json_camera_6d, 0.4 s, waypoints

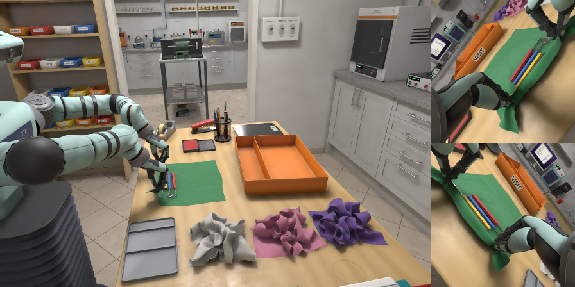R -187 140 910, -6 91 40, 95 -7 30, 0, tips 12 36 105, 19 42 106, 2 40 106. L -210 72 1061, -6 91 41, -100 -7 1, 0, tips 11 -38 104, 18 -37 104, 3 -39 105. Base. Camera 1448, -3 -91 -41
{"right": {"position": [-0.187, 0.140, 0.910], "rotation": [-0.304, -0.399, 0.865, 0.951, -0.069, 0.302], "gripper": 0.000, "thumb": [0.012, 0.036, 0.105], "index": [0.019, 0.042, 0.106], "middle": [0.002, 0.040, 0.106]}, "left": {"position": [-0.210, 0.072, 1.061], "rotation": [-0.038, 0.405, -0.914, -0.998, -0.068, 0.012], "gripper": 0.000, "thumb": [0.011, -0.038, 0.104], "index": [0.018, -0.037, 0.104], "middle": [0.003, -0.039, 0.105]}, "base": [0.000, 0.000, 0.000]}

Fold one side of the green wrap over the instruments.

{"right": {"position": [-0.175, 0.134, 0.908], "rotation": [-0.304, -0.404, 0.863, 0.947, -0.029, 0.320], "gripper": 0.000, "thumb": [0.016, 0.061, 0.092], "index": [0.015, 0.025, 0.097], "middle": [0.005, 0.030, 0.101]}, "left": {"position": [-0.197, 0.066, 1.060], "rotation": [-0.039, 0.401, -0.915, -0.994, -0.109, -0.006], "gripper": 0.000, "thumb": [0.016, -0.062, 0.092], "index": [0.015, -0.023, 0.096], "middle": [0.004, -0.030, 0.100]}, "base": [0.000, 0.000, 0.000]}
